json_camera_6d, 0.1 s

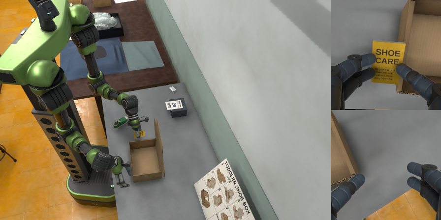R -205 375 1352, 40 76 51, -14 60 -79, 60, tips 0 -39 146, 12 38 146, -12 38 146. L -168 143 1574, 11 59 80, 17 78 -60, 28, tips 0 23 144, 12 -22 146, -12 -22 146. Base. Camera 1444, 3 -64 -77
{"right": {"position": [-0.205, 0.375, 1.352], "rotation": [0.904, -0.244, -0.350, -0.143, 0.600, -0.787], "gripper": 0.060, "thumb": [0.000, -0.039, 0.146], "index": [0.012, 0.038, 0.146], "middle": [-0.012, 0.038, 0.146]}, "left": {"position": [-0.168, 0.143, 1.574], "rotation": [0.980, -0.198, 0.016, 0.168, 0.783, -0.598], "gripper": 0.028, "thumb": [0.000, 0.023, 0.144], "index": [0.012, -0.022, 0.146], "middle": [-0.012, -0.022, 0.146]}, "base": [0.000, 0.000, 0.000]}

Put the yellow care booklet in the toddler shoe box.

{"right": {"position": [-0.205, 0.375, 1.352], "rotation": [0.904, -0.244, -0.350, -0.143, 0.600, -0.787], "gripper": 0.060, "thumb": [0.000, -0.039, 0.146], "index": [0.012, 0.038, 0.146], "middle": [-0.012, 0.039, 0.146]}, "left": {"position": [-0.160, 0.197, 1.531], "rotation": [0.980, -0.198, 0.016, 0.167, 0.779, -0.605], "gripper": 0.013, "thumb": [0.000, 0.016, 0.142], "index": [0.012, -0.016, 0.144], "middle": [-0.012, -0.015, 0.144]}, "base": [0.000, 0.000, 0.000]}
